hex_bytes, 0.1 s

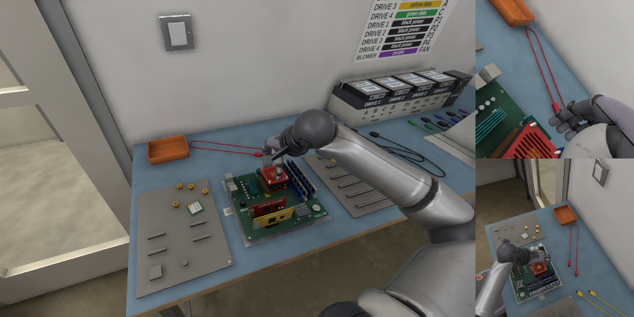R 90 389 401, 0 100 0, -32 0 95, 57, tips 13 4 105, 18 73 106, 3 75 106, -10 74 102. Base. Head -30 42. Camera 477, 0 67 74, 100 0 0

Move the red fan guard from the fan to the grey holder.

8008008138008008004DD80D7B880F8007E480080080F800800800800800800800800800
